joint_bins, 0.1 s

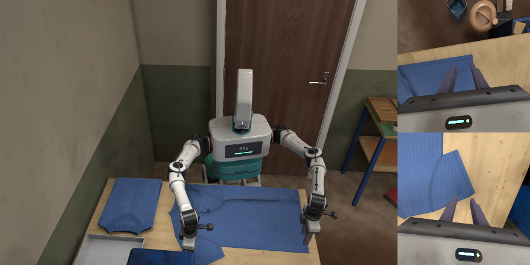R joints 106 29 -104 39 -77 98 -67, 616 -351 78, 0 0 -100, 97 -26 0, 40. L joints 106 13 -104 41 108 -95 -78, 620 177 75, 0 0 -100, 97 -25 0, 43. Torso joints 196. Base. Camera 1373 -398 1387, -77 10 -63, 15 99 -3

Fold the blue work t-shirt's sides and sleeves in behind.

125 126 128 126 128 125 128 80 125 127 128 126 127 130 127 84 128 128 128 128
